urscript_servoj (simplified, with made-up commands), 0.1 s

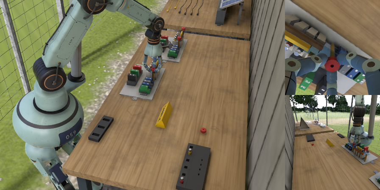R joints -64 23 100 -11 53 137, 209 445 96, 0 1 -100, 40 -92 -1, 19, tips 0 -18 146, 15 8 146, -16 8 146. Torso joints 228. Base. Camera 929 -682 935, -46 65 -60, 82 57 0
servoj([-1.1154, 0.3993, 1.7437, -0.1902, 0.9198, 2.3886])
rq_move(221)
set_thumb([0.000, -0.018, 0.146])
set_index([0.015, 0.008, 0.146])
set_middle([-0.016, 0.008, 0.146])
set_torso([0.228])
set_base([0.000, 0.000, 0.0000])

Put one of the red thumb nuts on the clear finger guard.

servoj([-1.1150, 0.4044, 1.7381, -0.1886, 0.9270, 2.8321])
rq_move(247)
set_thumb([0.000, -0.007, 0.142])
set_index([0.002, 0.002, 0.139])
set_middle([-0.005, 0.001, 0.140])
set_base([0.000, 0.000, -0.0001])
